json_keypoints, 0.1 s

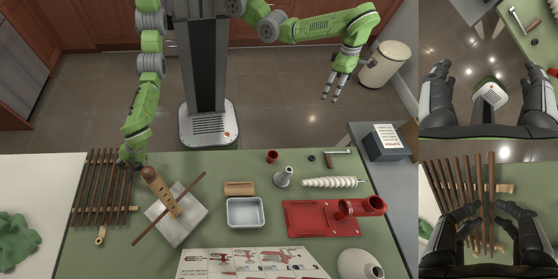R 568 -347 63, -2 -37 -93, 7 93 -37, 22, tips 18 -19 147, 18 19 147, -18 19 147, -18 -19 146. L 402 488 210, 15 13 -98, 71 -71 2, 126, tips 18 74 147, 18 -74 147, -18 -74 147, -18 74 147. Base. Camera 953 -60 854, -50 4 -86, 11 99 -2
{"right": {"points": [571.1, -302.5, 174.3, 566.9, -366.4, 70.6, 569.9, -327.5, 55.1], "thumb": [18.5, -19.0, 146.9], "index": [18.4, 19.0, 146.7], "middle": [-18.4, 19.2, 147.0], "ring": [-18.4, -19.2, 146.4]}, "left": {"points": [383.6, 473.0, 327.9, 453.3, 436.6, 211.6, 350.1, 540.0, 209.0], "thumb": [18.4, 74.0, 146.6], "index": [18.4, -74.1, 146.5], "middle": [-18.4, -74.1, 146.5], "ring": [-18.4, 74.1, 146.5]}, "base": [0.0, 0.0, 0.000]}

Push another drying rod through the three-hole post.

{"right": {"points": [572.1, -302.7, 154.4, 567.4, -367.4, 51.3, 570.4, -328.7, 35.4], "middle": [-18.4, 19.5, 147.0], "ring": [-18.4, -19.1, 146.3]}, "left": {"points": [383.7, 473.3, 327.9, 453.5, 436.7, 211.6, 350.3, 540.0, 208.9]}, "base": [0.1, -0.1, 0.000]}
